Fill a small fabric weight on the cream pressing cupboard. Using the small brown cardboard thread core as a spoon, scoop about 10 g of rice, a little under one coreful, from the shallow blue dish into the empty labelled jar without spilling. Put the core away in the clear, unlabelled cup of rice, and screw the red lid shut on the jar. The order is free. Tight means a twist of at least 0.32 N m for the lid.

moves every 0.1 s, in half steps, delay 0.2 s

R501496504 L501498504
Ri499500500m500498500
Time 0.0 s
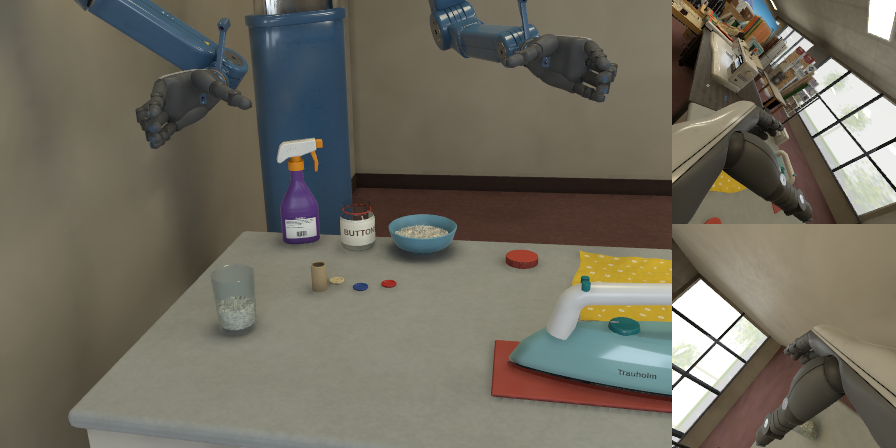C520 R441557572542516410409502458136t521485675i530648677m506649678r482650673l460647646e361480639 L604548592455505411411494545136t521515675i530352677m506351678r482350673l460353646e586547769

R500498503i497500500m500473498r500485502l500497502
Ri494500500m501437479r501441491l502469509 L500498503
Ri493500499m502423446r502416458l508424494
Rm503445439r503430424l510414454
Rm502477457r502468436l507446436
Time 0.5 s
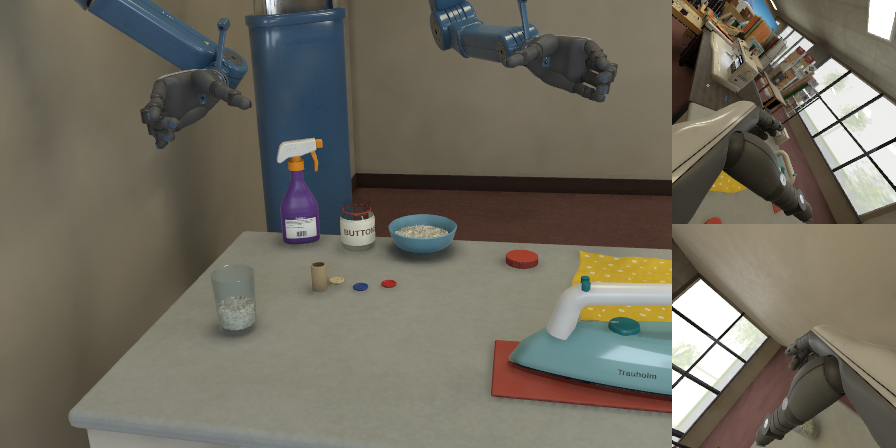C520 R441557572542516410409502458118t521485675i525648677m506600666r483607670l461626654e361480639 L604548592455505411411494545136t521515675i530352677m506351678r482350673l460353646e586547769

Rm501495484r501494466l501485450
Rm500499491r501500492l500501478
Rm500500493r501500497l501500495
Rr500501498l501500497
Rl501501498
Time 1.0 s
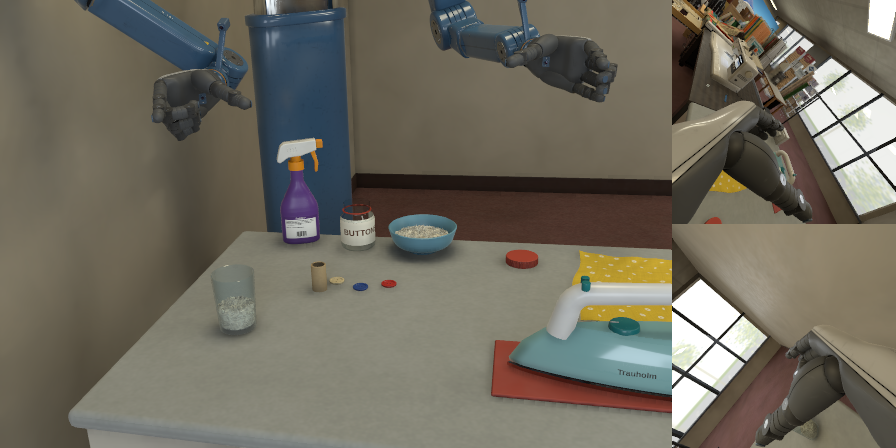C520 R441557572542516410409502458097t521484675i522643678m509562607r486556596l469554587e361480639 L604548592455505411411494545136t521515675i530352677m506351678r482350673l460353646e586547769

R501500501500500497500
R501502499502502493500
R499506496503502489500l500500499
R497506494505502487500
R497508491506502486500
R497510491506504483500
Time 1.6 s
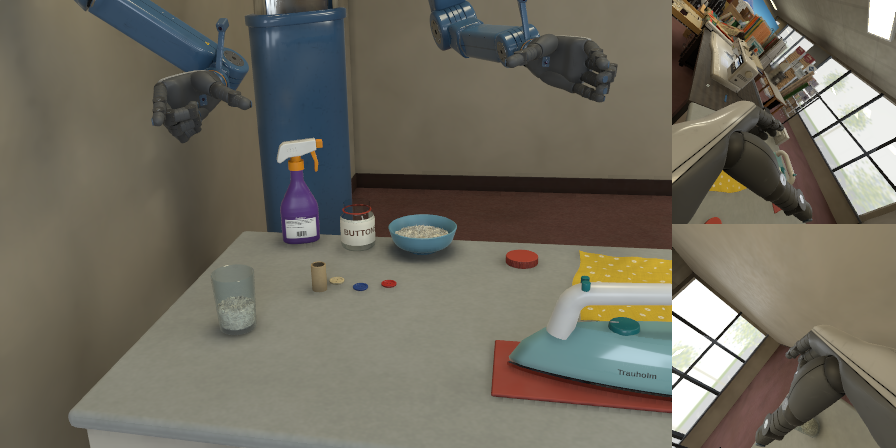C520 R440558571542515410409508459097t521484675i522643678m509562605r486557594l470555585e361480639 L604548592455505411411494545136t521515675i530352677m506351678r482350673l460353646e586547769

R496514490506504480500
R497516489509506478500
R496516487509506475500e503494492
R495518486511508473500e504494490
R493520484512510469500e503494492
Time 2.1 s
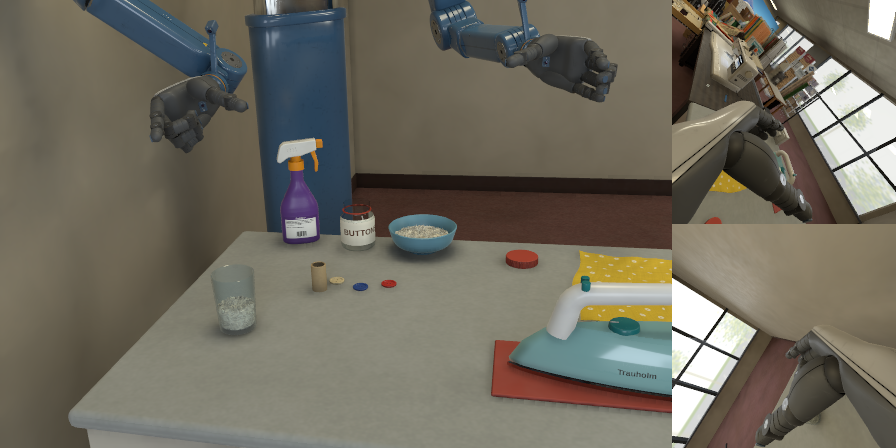C520 R439562567541513409410525464097t521484675i522643678m509562605r486557594l469555585e361480639 L604548591455505411411494545136t521515675i530352677m506351678r482350673l460353646e586547769

R495522483512512466500e502494493
R492524483512514464500e502494493
R490526484514514462500e502492493
R492526486514516459500e500492494
R492526486515520455500e502492493
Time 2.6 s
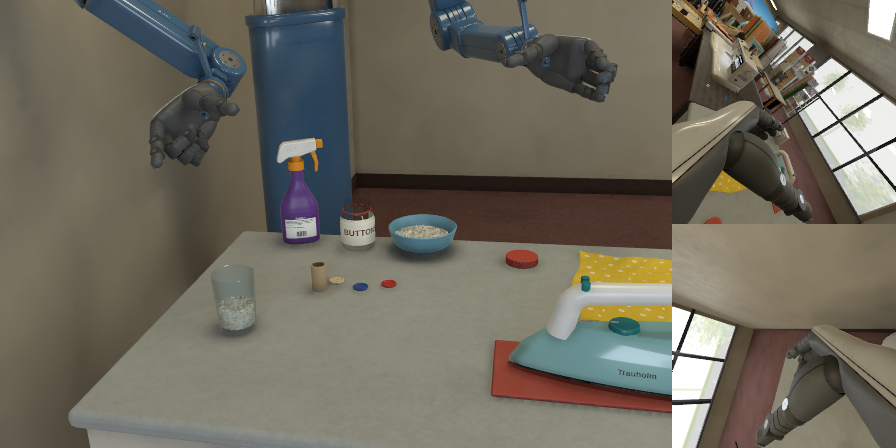C520 R437568562535509407419554475097t521484675i522643678m509562605r486557594l469555585e362479637 L604548591455505411411494545136t521515675i530352677m506351678r482350673l460353646e586548769

R493528484517522454500e502492493
R493530484517526451500e502492493
R495530489517528451500e502492493
R496532490517530448500e502490493
R497530491518532447500e502490493
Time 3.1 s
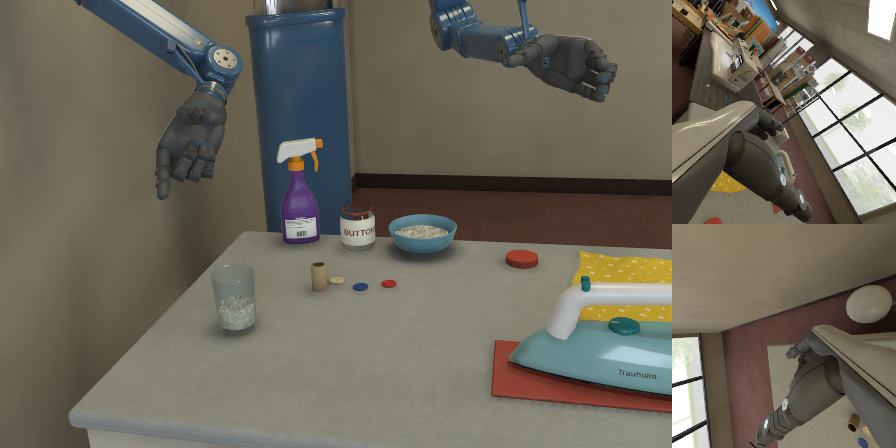C520 R435576558522509403442581494097t521484675i522643678m509562605r486557594l469555585e362478636 L604548592455505411411494545136t521515675i530352677m506351678r482350673l460353646e586547769

R500530494518536444500e500488492
R506530497520538442500e500490492
R511528497520540440500e502490493
R516524499520544440500e502490493
R520522500521546438500e503490492
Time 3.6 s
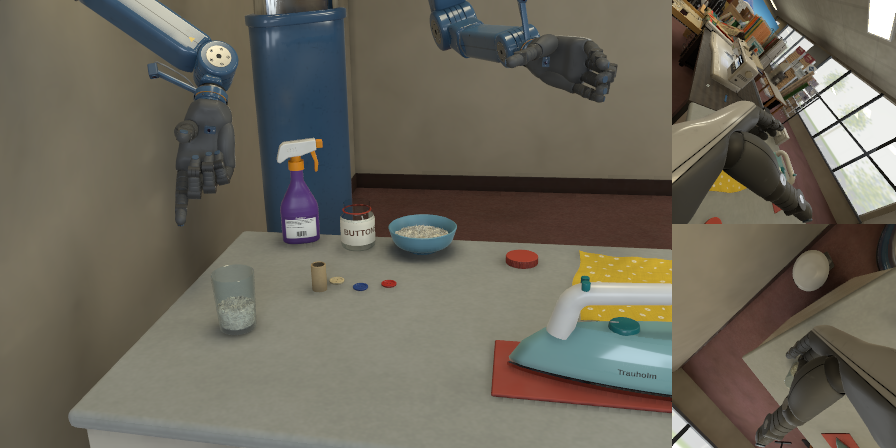C520 R433586555495519402494598519097t521484675i522643678m509562605r486557594l469555585e362476634 L604548591455505411411494545136t521515675i530352677m506351678r482350673l460353646e586547769

R525518501521548438500e502488490
R531514504523550437500e502490493
R537510504524550438500e502492493
R540506504523550440500e502496496
R541502502521552441500e502492493
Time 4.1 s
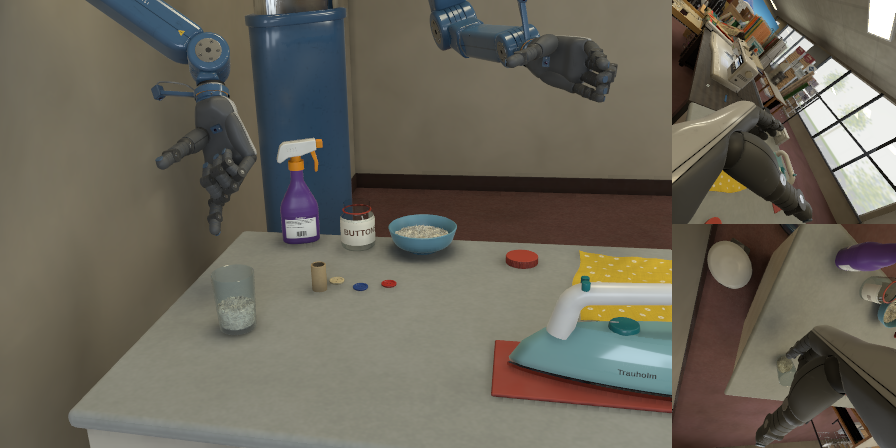C520 R437592555473541413549584525097t521484675i522643678m509562605r486557594l469555585e362474633 L604548591455505411411494545136t521515675i530352677m506351678r482350673l460353646e586547769

R542498504523552443500
R541496502524550444500
R540492501522548445500e499496499
R537492501521548450500e500496497
R532492502521546452500e501498499
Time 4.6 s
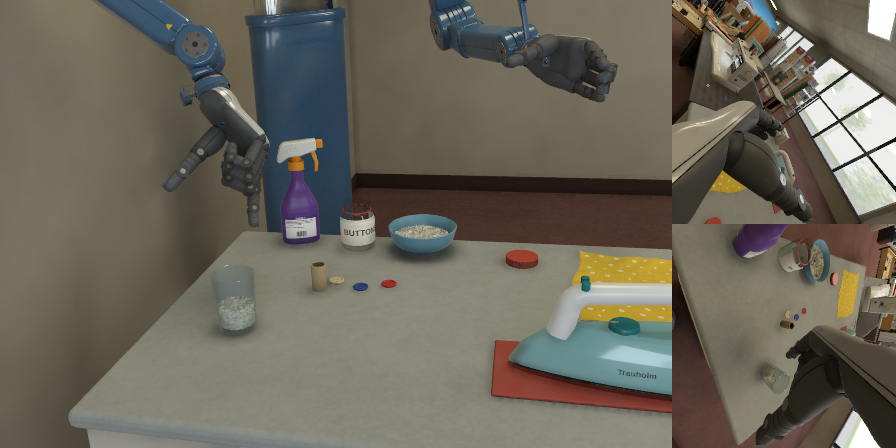C520 R447595556468572439590544505097t521484675i522643678m509562605r486557594l469555585e362472632 L604548591455505411411494545136t521515675i530352677m506351678r482350673l460353646e586547769

R528494503521544455500e501504501
R524494502521540458500e498504504
R521494502521540461500e500502500
R518494502521538464500e501504501
R517494503521536467500e501506501
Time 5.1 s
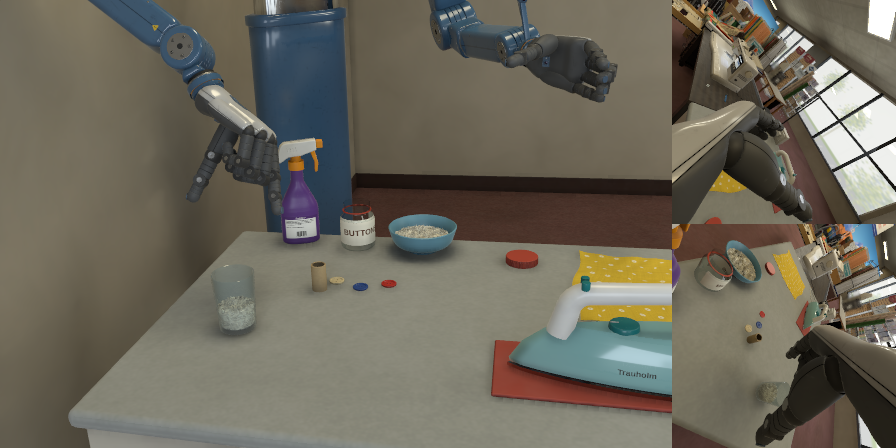C520 R456595557482592465595507471097t521484675i522643678m509562605r486557594l469555585e361471633 L604549591455505411411494545136t521515675i530352677m506351678r482350673l460353646e586547769

R515496505521534467500e500506503
R514494503521534467500e500506503
R513492505522532468500e500506503
R511490503521530469500e500506503
R510490502519530471500e501506501
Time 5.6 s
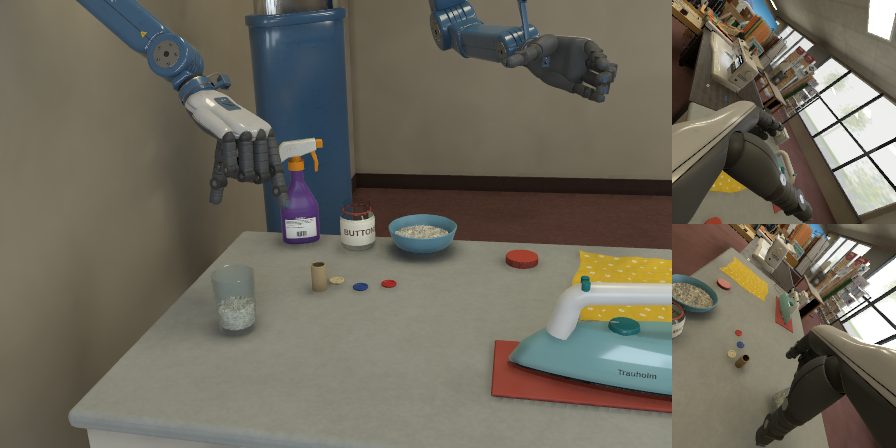C520 R462595558507599488578487439097t521484675i522643678m509562605r486557594l469555585e361472634 L604548591455505411411494545136t521515675i530352677m506351678r482350673l460353646e586547769

R510490502520528472500
R510488502520526472500
R508486500519524474500
R506488503520524475500
R506486500519522476500
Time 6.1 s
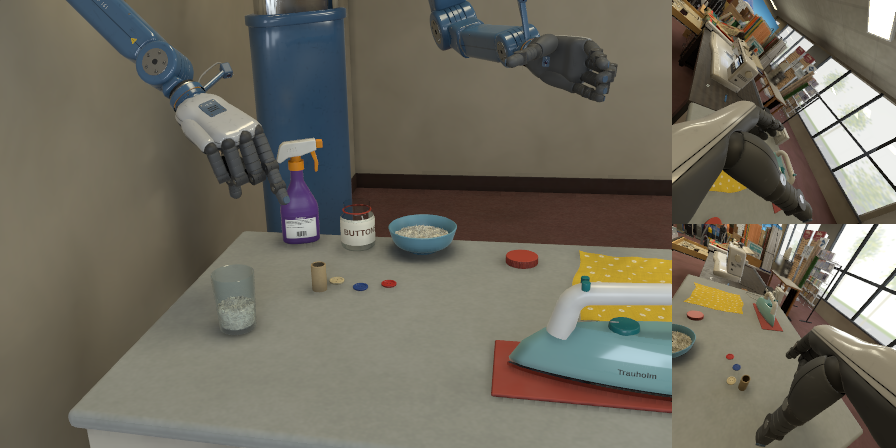C520 R465592558530595502557483420097t521484675i522643678m509562605r486557594l469555585e360473636 L604548591455505411411494545136t521515675i530352677m506351678r482350673l460353646e586547769

R504488502517520478500
R504486502516518479500
R504486502516518479500
R503486500516516482500
R503488503515514483500e503502497
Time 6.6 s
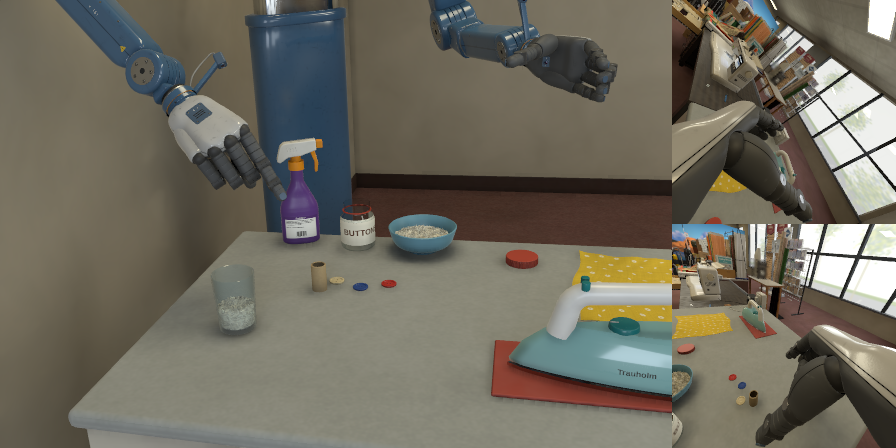C520 R467590558548587509540487409097t521484675i522643678m509562605r486557594l469555585e359473637 L604548591455505411411494545136t521515675i530352677m506351678r482350673l460353646e586547769

R501486501513512485500e503506500
R501490504513512485500e501506501
R500488500512512486500e503502497
R500490500509510489500e503502497
R500492503507508490500e503502497
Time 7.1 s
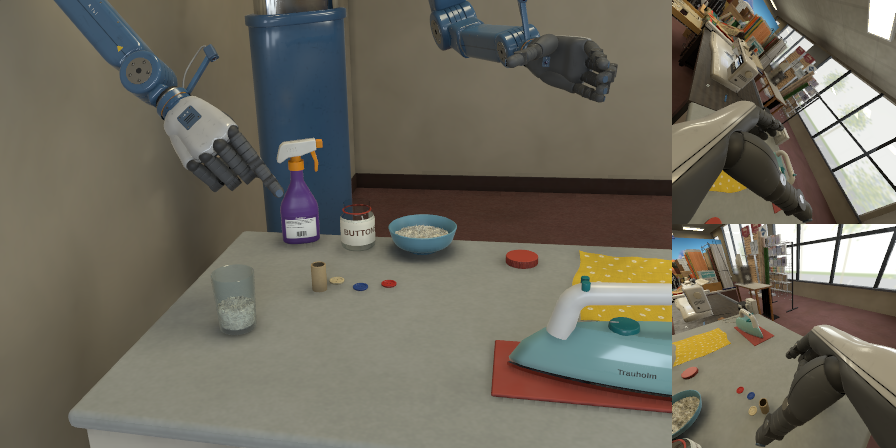C520 R469587557561578513527494404097t521484675i522643678m509562605r486557594l469555585e359473637 L604548591455505411411494545136t521515675i530352677m506351678r482350673l460353646e586547769

R501494504507506493500e504502496
R501494504506504494500
R500492503504504496500
hold
hold
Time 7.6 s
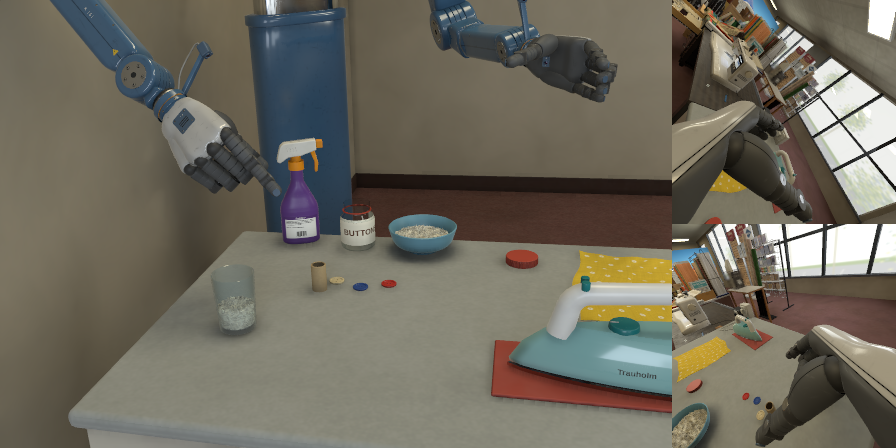C520 R469585557568572514521499402097t521484675i522643678m509562605r486557594l469555585e359473637 L604548591455505411411494545136t521515675i530352677m506351678r482350673l460353646e586547769

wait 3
R503494506
R503494509
R503494509
hold
hold
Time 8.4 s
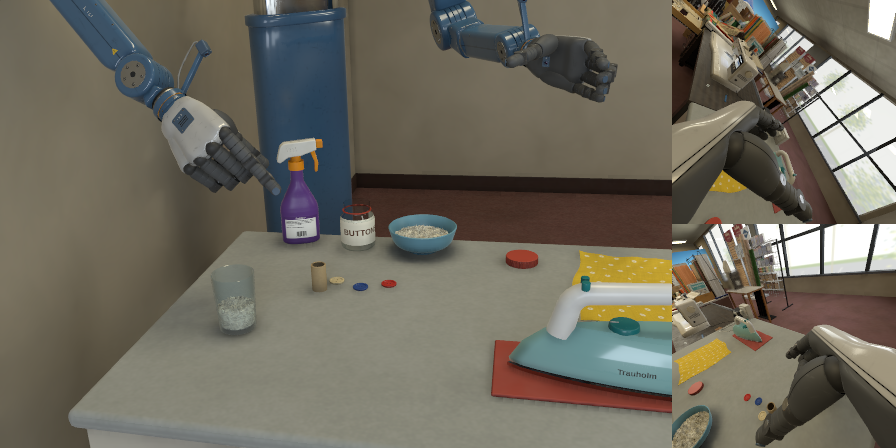C520 R469584557569571514520500402097t521484675i522643678m509562605r486557594l469555585e358473638 L604548591455505411411494545136t521515675i530352677m506351678r482350673l460353646e586547769

hold
R504508504t500501500i500501500
R508520506t500504501i500498500
R511528509t500507501i500494500
R511526506t500509501i500491500
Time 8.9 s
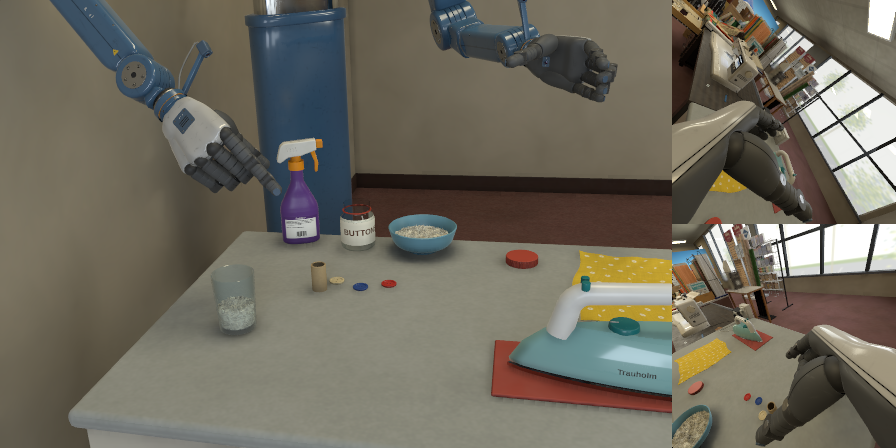C520 R470586558569571514520500402095t521486676i522643678m509562605r486557594l469555585e359475638 L604548592455505411411494545136t521515675i530352677m506351678r482350673l460353646e586547769

R510526507t500510501i500491500
R508526506t499510500i499490500
R510526507t499511500i499490500
R510526504t500511500i500489500
R511526506t500511500i500490500
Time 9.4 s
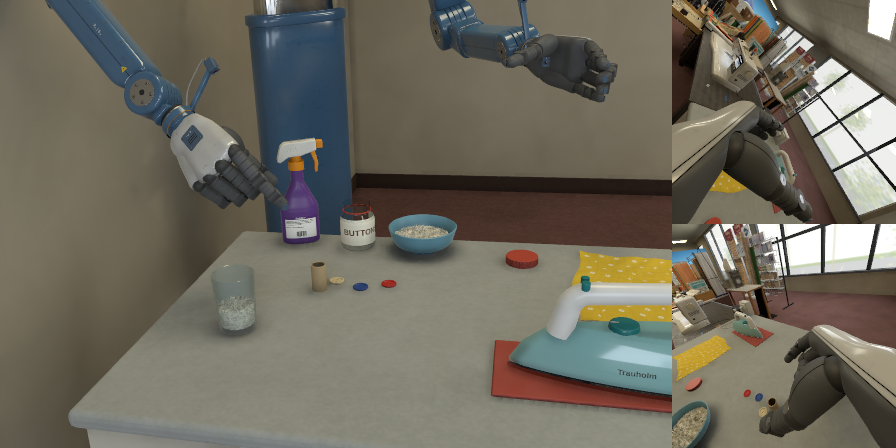C520 R472593558569571514520500402074t521500677i521629678m509562605r486557594l469555585e362480638 L604548591455505411411494545136t521515675i530352677m506351678r482350673l460353646e586547769

R510526507t500511500i500489500
R508526506t500510500i500489500
R508524506t500510500i500495500
R510526504t500509500i500496500
R510524504t500502500i500495500r500500499
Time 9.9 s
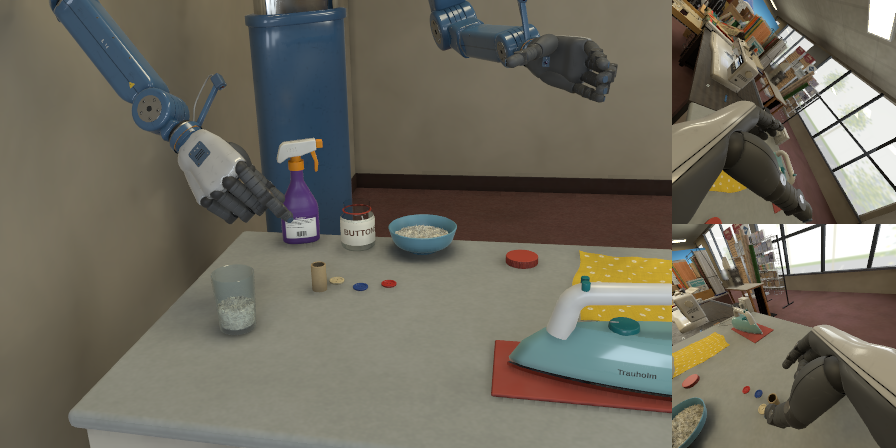C520 R474600559569571514520500402048t521517677i521611678m509562605r486557594l469555585e365486638 L604548591455505411411494545136t521515675i530352677m506351678r482350673l460353646e586547769

R511526506t501512498i501482497m500500497r500500496l501501497
R510526507t500501500i500499500m500500501r501500500l501500500
R508526506t500503500i500501500m500500501r500500501
R508526506499500499500t499497501i499508501l500500502
R510526504t500499500
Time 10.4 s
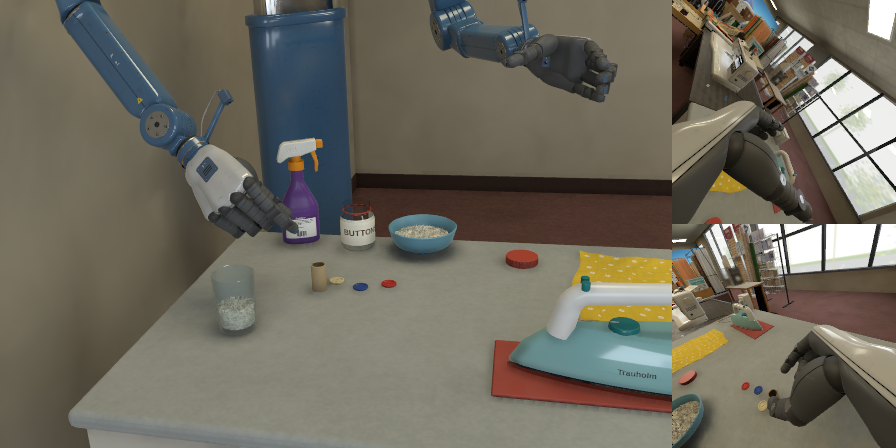C520 R477607559569571514520500402034t521527676i522603678m509561605r486557593l470555584e369492638 L604548591455505411411494545136t521515675i530352677m506351678r482350673l460353646e586547769

R510526504
R510526504i500501500
R510526504
R511526506
R508524506
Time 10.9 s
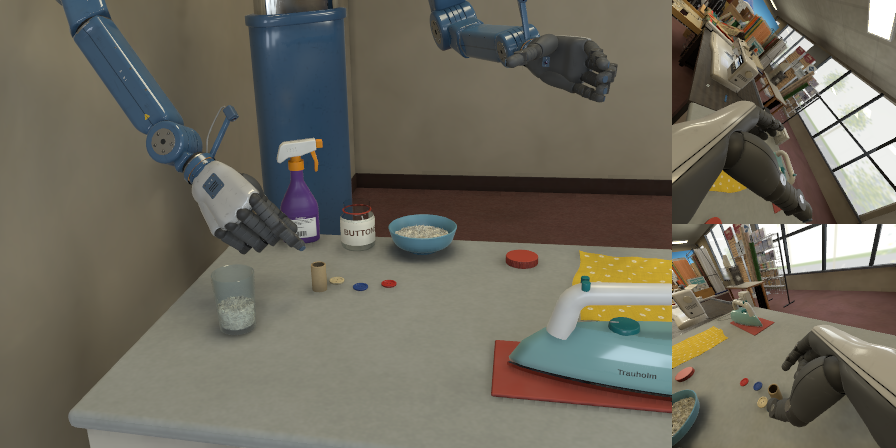C520 R479615559570570514520500402038t521525676i521608678m509562605r486557594l470556585e374498638 L604548591455505411411494545136t521515675i530352677m506351678r482350673l460353646e586547769

R506514506
hold
hold
R500496503
hold
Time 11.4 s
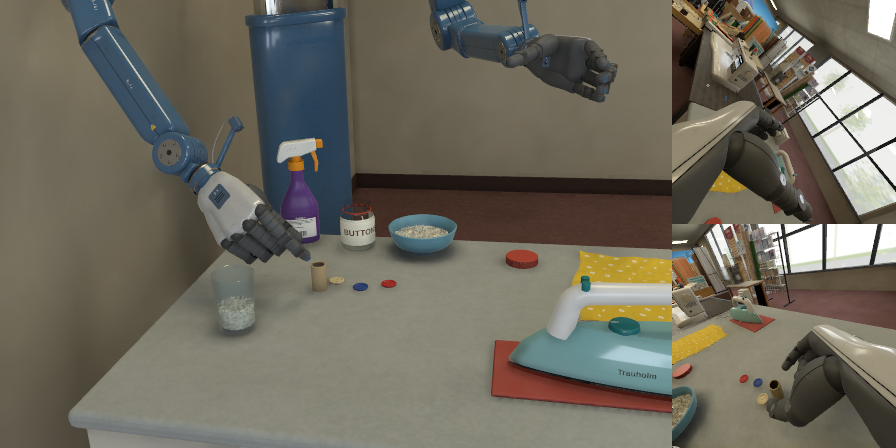C520 R480619560570570514520500402038t521525676i521608678m509562605r486557594l470556585e377502639 L604548591455505411411494545136t521515675i530352677m506351678r482350673l460353646e586547769

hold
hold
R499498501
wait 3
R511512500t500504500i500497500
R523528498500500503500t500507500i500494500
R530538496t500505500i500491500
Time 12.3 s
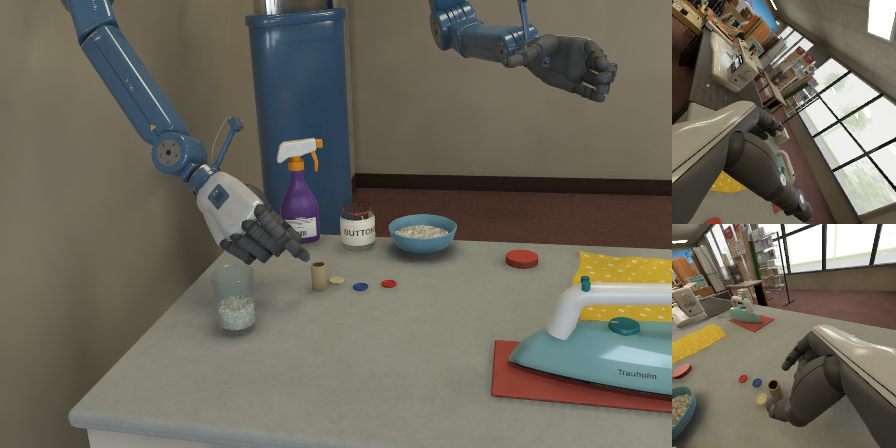C520 R480619560570570514520500402038t521525676i521608678m509562605r486557594l470556585e378502638 L604548591455505411411494545136t521515675i530352677m506351678r482350673l460353646e586547769

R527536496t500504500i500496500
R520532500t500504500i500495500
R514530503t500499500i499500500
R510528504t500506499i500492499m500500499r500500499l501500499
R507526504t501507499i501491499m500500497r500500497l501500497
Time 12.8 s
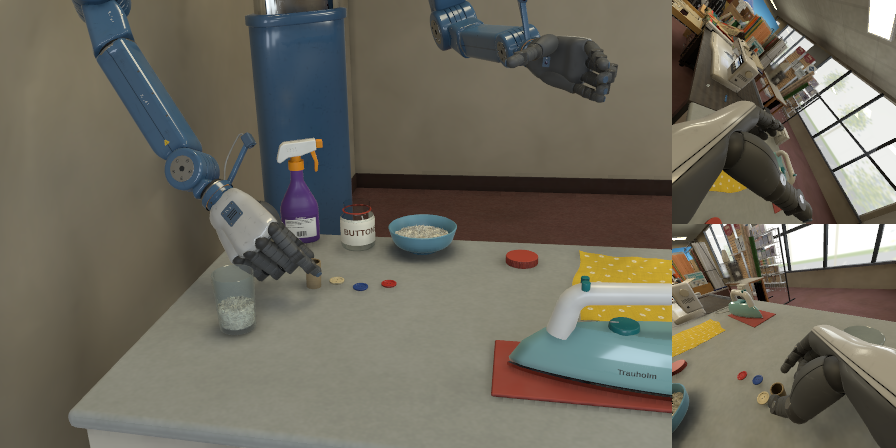C520 R486629558569571514520500402027t521533677i522600678m509561605r486557594l470556585e387509636 L604549591455505411411494545136t521515675i530352677m506351678r482350673l460353646e586547769

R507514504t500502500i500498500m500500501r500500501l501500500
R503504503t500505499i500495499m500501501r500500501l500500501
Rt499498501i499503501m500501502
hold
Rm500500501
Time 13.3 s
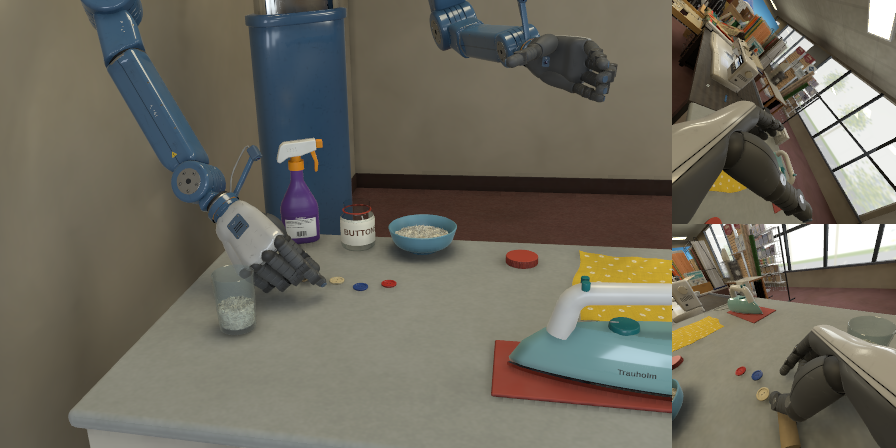C520 R487634558569571514520500402018t522538676i522594677m509562605r486557594l470556584e390512637 L604548592455505411411494545136t521515675i530352677m506351678r482350673l460353646e586547769

R500484503t500496500i500505500
R501464504t500493500i500507500
R506448506t500490500i499510500
R514448512i499508500
R529456519
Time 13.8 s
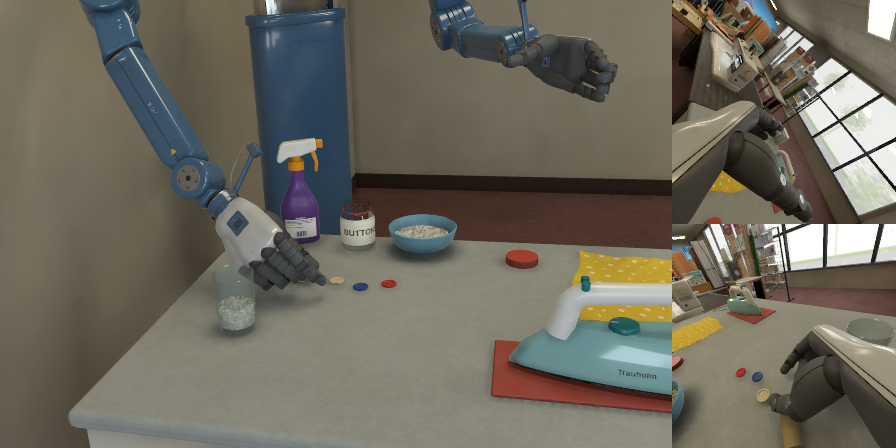C520 R487631558569571514520500402027t521533677i522600678m509562606r486557594l470556585e388510637 L604548591455505411411494545136t521515675i530352677m506351678r482350673l460353646e586547769

R542464524
R553472530
R559476532
R550482529
R527488516
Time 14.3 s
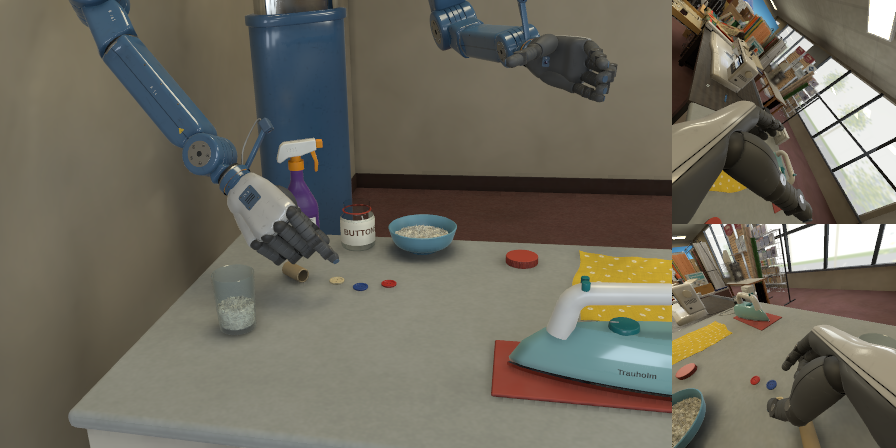C520 R494621562569571514520500402038t521525677i521608678m509562606r486557594l470556585e383509640 L604548592455505411411494545136t521515675i530352677m506351678r482350673l460353646e586547769

R507494507
hold
hold
R514510500t500503500i500497500
R530520496500502497500t500507500i500494500
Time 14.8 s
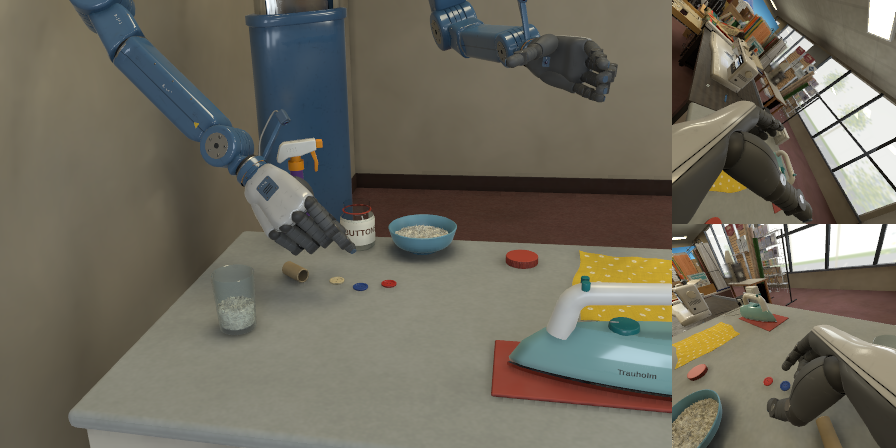C520 R501619565569571514520500402038t521525677i521608678m509562606r486557594l470556585e384511643 L604548591455505411411494545136t521515675i530352677m506351678r482350673l460353646e586547769

R541526497i500494500
R540526495t500505500i500494500
R534526495t500504500i500494500
R528526498t501504499i501494499
R517526500t502516497i502484496m500500497r500500497l501500497
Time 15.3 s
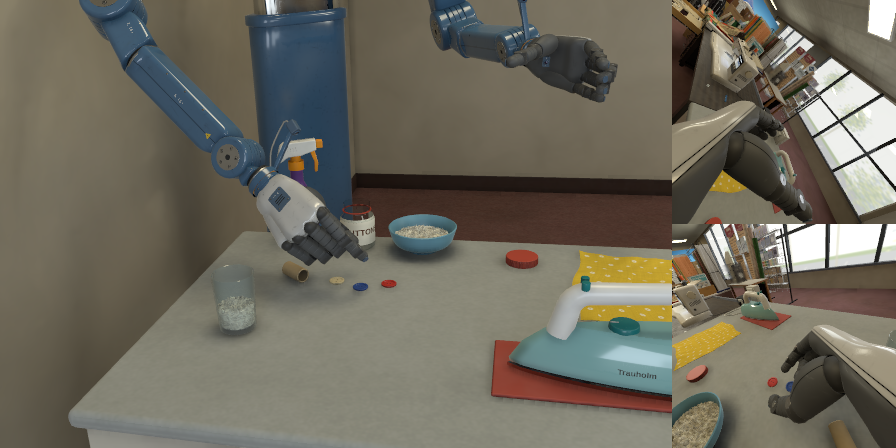C520 R507624564570570514519500402028t521532677i521602678m509562605r486557594l470556585e391516642 L604548592455505411411494545136t521515675i530352677m506351678r482350673l460353646e586547769

R515526505t500501500i500499500m499500500r500500501l501500500
R508526503t500505499i500493499m500500499r500500499l500500499
R508524506t499493502i498507502m500500502r500500502l500500502
R504514504i499504501l500500501
Rr500500501
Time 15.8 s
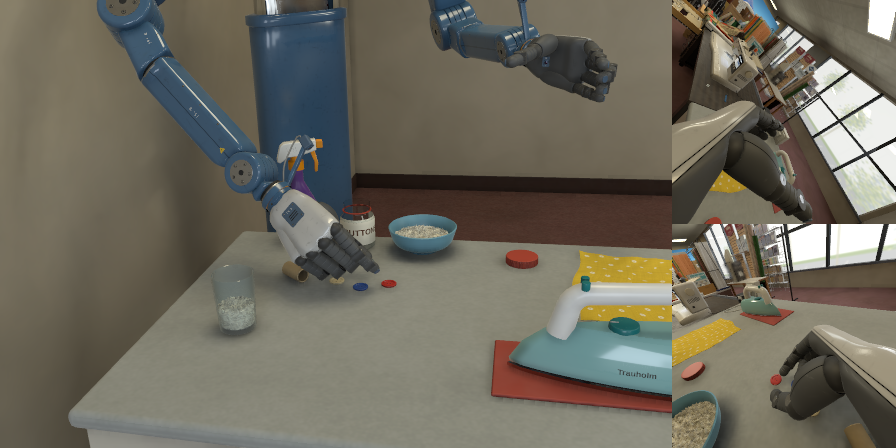C520 R512632563570570514519500402015t522541675i522592677m509562604r486557593l470556584e400521641 L604548592455505411411494545136t521515675i530352677m506351678r482350673l460353646e586547769

hold
hold
Rt500506500i500496500
Rt500507500i500494500
Rt500507500i500494500
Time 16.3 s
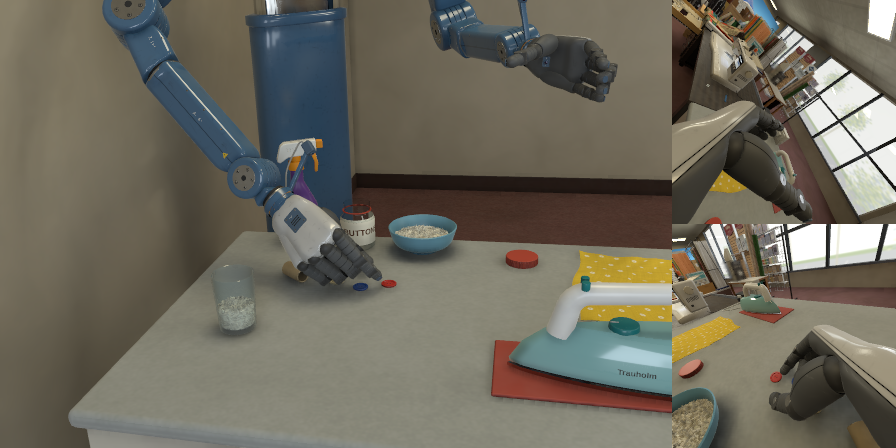C520 R513634564570570514519500402022t521536677i522597678m509562606r486557594l470555585e401521641 L604548592455505411411494545136t521515675i530352677m506351678r482350673l460353646e586547769

Rt500506500i500494500
Rt500505500i500494500
Rt500505500i500493500
Rt500505500i501493500
Rt500505500i501493500
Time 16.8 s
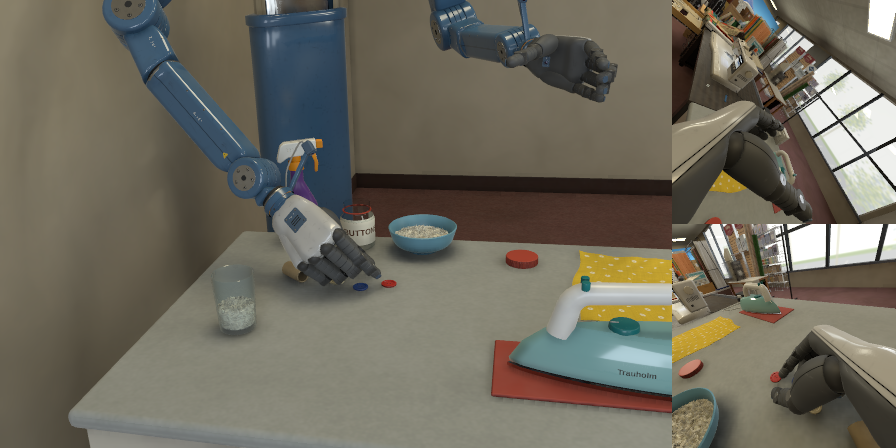C520 R513634563570570514519500402007t521546677i522587679m509562606r486557594l470555585e401522641 L604548591455505411411494545136t521515675i530352677m506351678r482350673l460353646e586547769

Rt500506500i501493500
Rt500506500i501493500
Rt500506499i501494499
Rt499506499
Rt500504499i500495499m500500499r500500499l501500499
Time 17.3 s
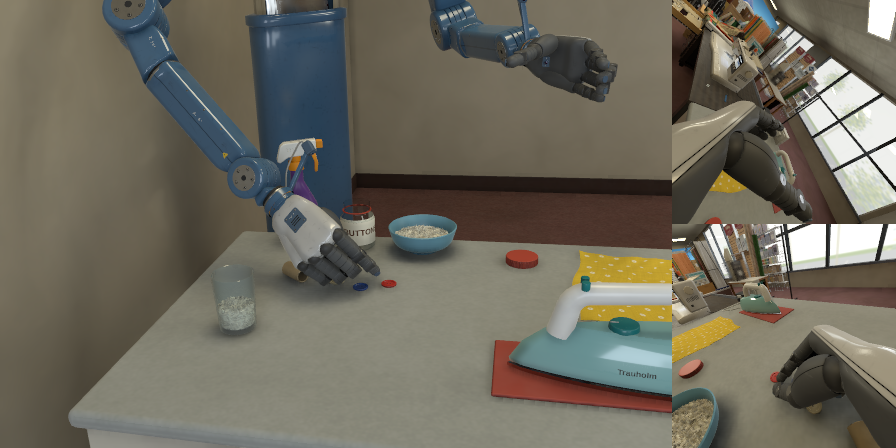C520 R513634564570570514519500402000t522556677i524576679m509562606r486557594l470555585e401522641 L604548592455505411411494545136t521515675i530352677m506351678r482350673l460353646e586547769

Rt500503499i500495499m500500496r500500496l501501497
Rt501503499m500499495r500500496l501500496
Rt501505499i501495499m500500495r500500496l500500496
Rm500500496r500501496l500501497
Rt500505499m500501497
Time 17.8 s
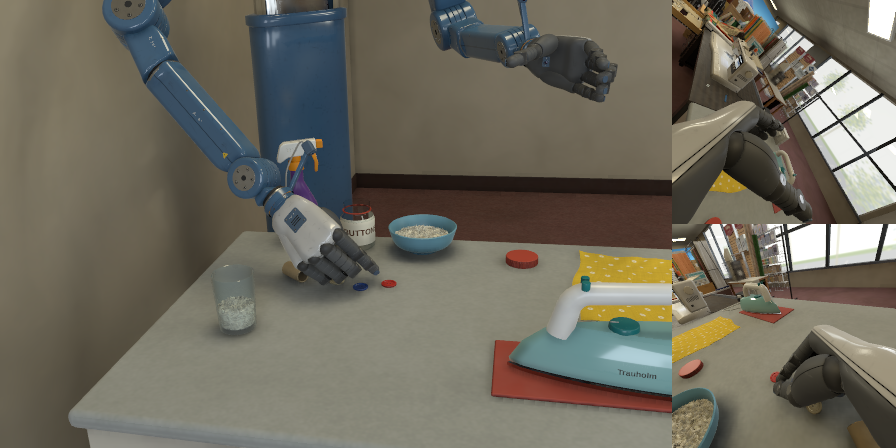C520 R513634563570570514519500402000t521556677i523574679m509561601r486557590l470556581e401522641 L604548592455505411411494545136t521515675i530352677m506351678r482350673l460353646e586547769

Rt500504499i500498499m500501500r500501499
Rt500504499i500499500m500500502r500500502l501499502
Rt500503499i500501500m500500504r500500504l501499503
Rt500503499i500502501m500500504r500500504l500499504
R503490503498496507500t500504499i500501500m500500504r500500503
R507478502494490520500t500505498i500500499
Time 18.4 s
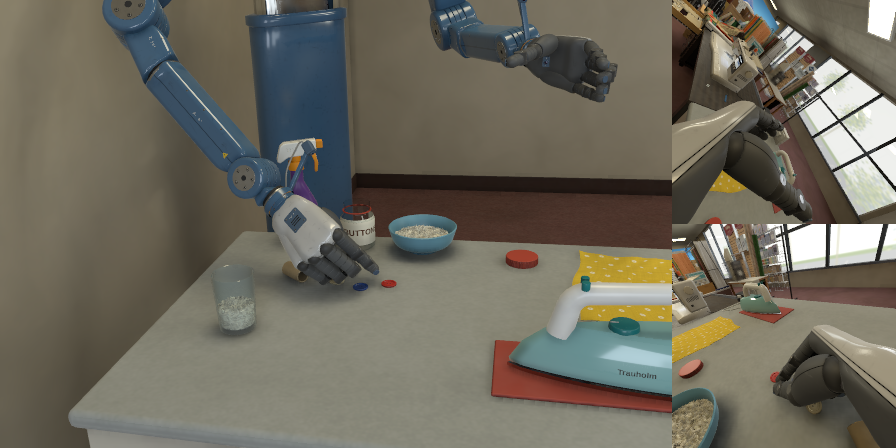C520 R513634564570570514519500402000t521555677i524573678m509562601r486558590l470556581e401522641 L604548592455505411411494545136t521515675i530352677m506351678r482350673l460353646e586547769

R508472500491486531500t500505498i500496498m500499500r499500500l501500500
R510476504489486535500t501505498m500500497r500500497l501500498
R508486506488486536500t500505499i501495499m500500496r500500496l501501497e504476466
R510490507486484535500t500504499m500500496r500500496l500501497e514478465
R508492503485484534500i501496499m500500496r500501497l500501497e518480464
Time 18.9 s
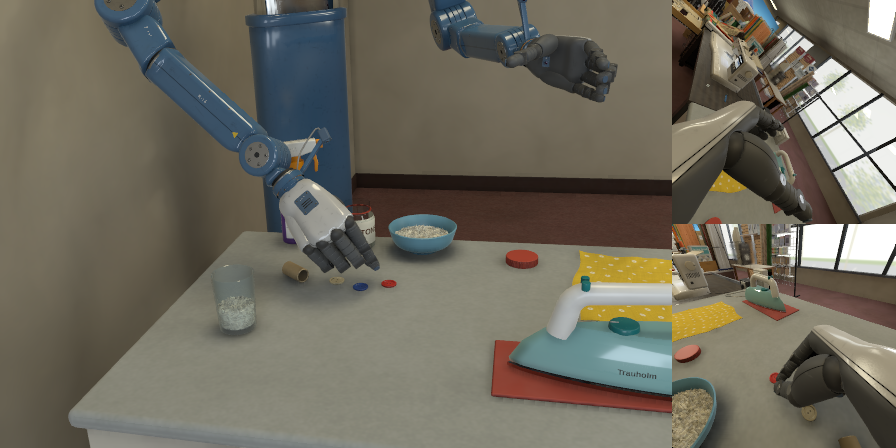C520 R513631564553584514527499404000t521558676i523575678m509562602r486557591l470556582e398518638 L604548591455505411411494545136t521515675i530352677m506351678r482350673l460353646e586547769

R510494507485484534500e522484468
R510496507486484535500r500501498e528488468
R511494506486484535500e532490470
R511498506486484535500
R511498506485484534500
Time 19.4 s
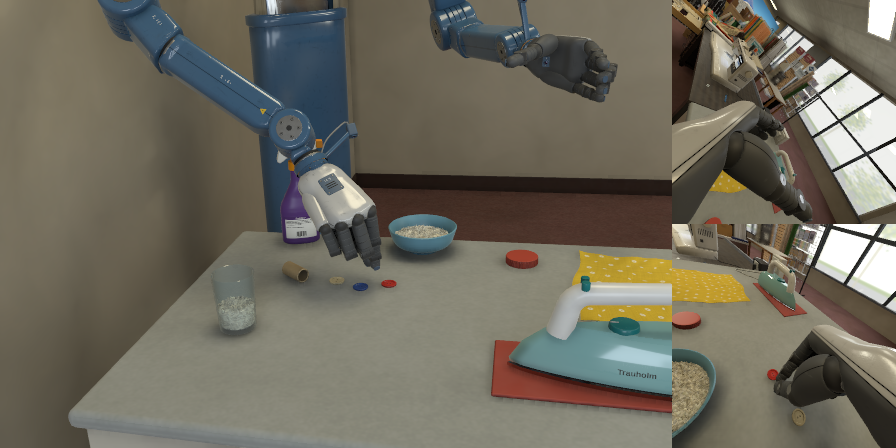C520 R514630564521598507542498409000t521558677i524575679m509562597r486558586l470557578e402514630 L604548591455505411411494545136t521515675i530352677m506351678r482350673l460353646e586547769

R510500507487486532500
R507506507487486529500
R508510506488488522500t501503499i501497499
R503514506493492515500
R504512504496496510500t500503498
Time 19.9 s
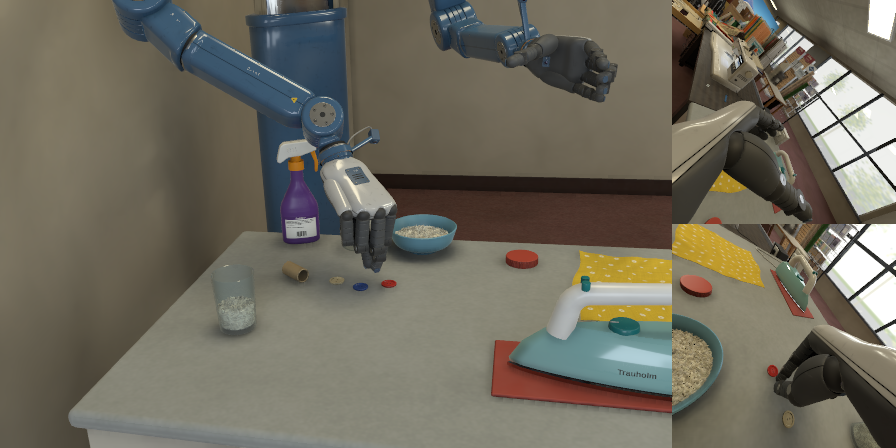C520 R514632564495600496553499415000t521558676i524575679m509562597r486558586l470557578e410514627 L604548591455505411411494545136t521515675i530352677m506351678r482350673l460353646e586547769

R501510504
R500506503
Rt500503499
R500498503
hold
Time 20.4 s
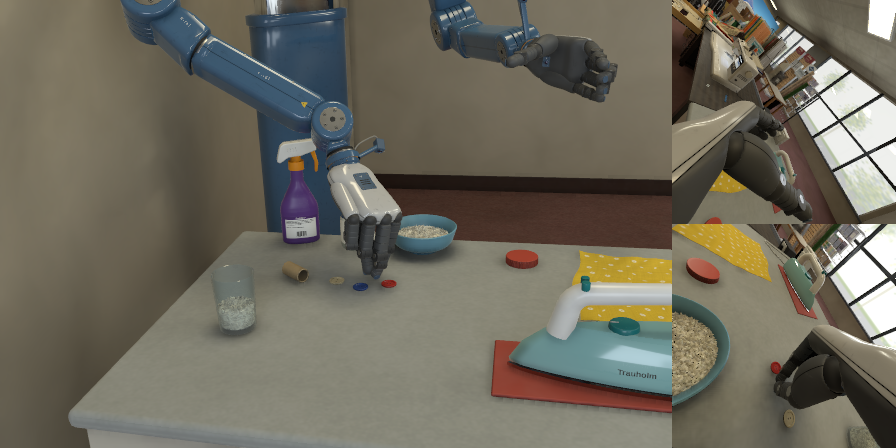C520 R514635564491599494555500416000t521557676i524575678m509562597r486558586l470557578e412516627 L604548592455505411411494545136t521515675i530352677m506351678r482350673l460353646e586547769

hold
R489478505499486499500i500498499
R476460509497470500500t500495500i499506501m500500501r500500502l501499501e457452472
R463446508497460500500t500479501i498522502m500500505r500498504l500500502
R464448509497458500500t500472500i498526501m500500508r500497505l500500504
R464448509497458500500t500475500i499522499m500500503r500498504l500500504
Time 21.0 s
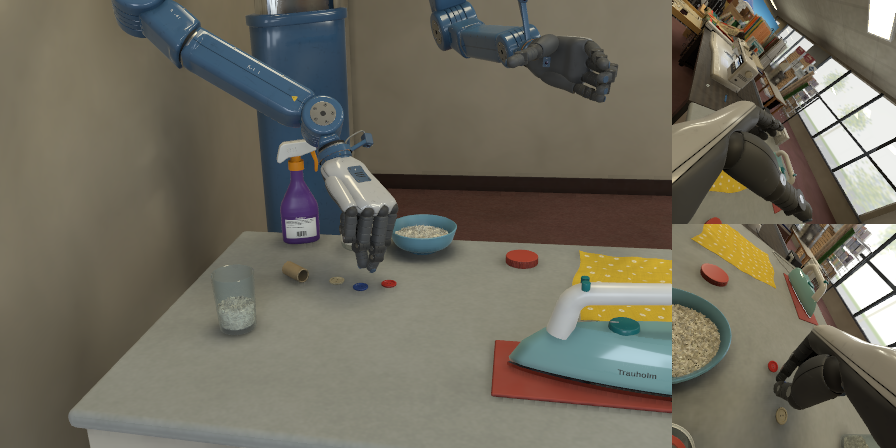C520 R512630565491599491565499424000t521555676i524578679m509562598r486558587l470557579e408512625 L604548591455505411411494545136t521515675i530352677m506351678r482350673l460353646e586547769

R466450511499458499500i499515499m500500503r500500503
R466452508500458500500t500495500i499508499l500499502
R466460508500460500500r499501502
R467470509500460500500i499500499
R466482511500460500500i500499500l501500501
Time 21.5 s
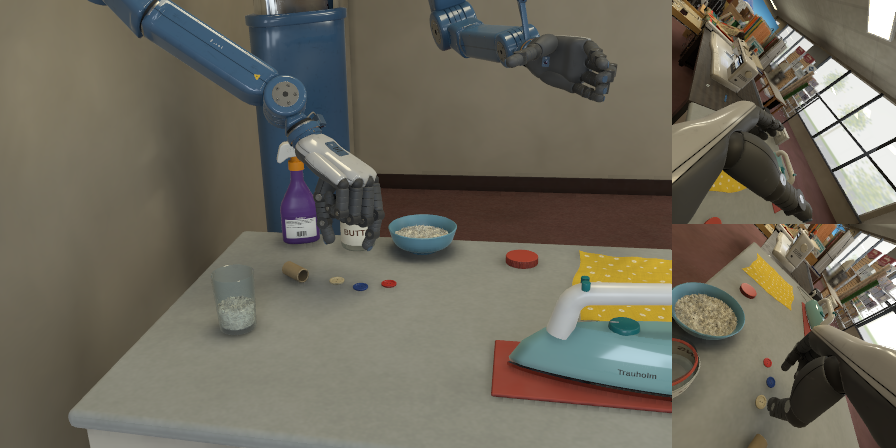C520 R503618566495599485588497452037t521526676i522607679m509562605r486556593l469556584e395495618 L604548592455505411411494545136t521515675i530352677m506351678r482350673l460353646e586547769

R469490511500462500500t500501500
R470494509500464500500i500499500
R472496508500466500500
R472496505499468501500
R472498508499468501500i500499500
